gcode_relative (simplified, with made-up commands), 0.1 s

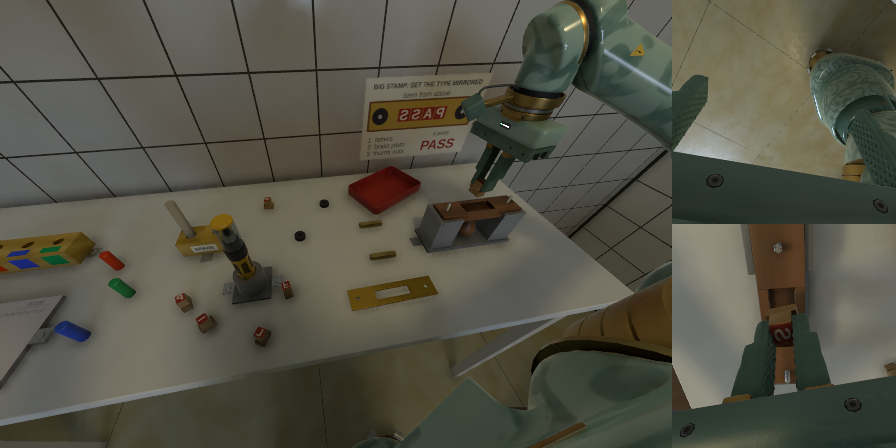R 385 -461 935, 1 0 -100, 98 -21 1, 15. L 341 455 1149, 0 0 -100, 0 -100 0, 110. Base. Head -31 45. Camera 230 -42 1177, 60 -37 -71, -52 -85 0

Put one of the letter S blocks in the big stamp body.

T1 G91 G1 X-0.4 Y-1.0 Z-7.2 A0.0 B0.0 C-1.3 S0.0
